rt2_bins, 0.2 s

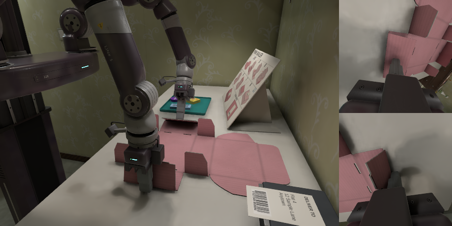R 467 -180 13, -1 0 -100, 0 -100 0, 0. L 465 182 47, 0 -49 -87, 1 -87 49, 0. Base. Camera 647 -552 365, -27 89 -37, 96 28 -3

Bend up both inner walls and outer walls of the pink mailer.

0 128 128 128 128 128 128 255 128 127 127 136 129 128 254 128 128 128
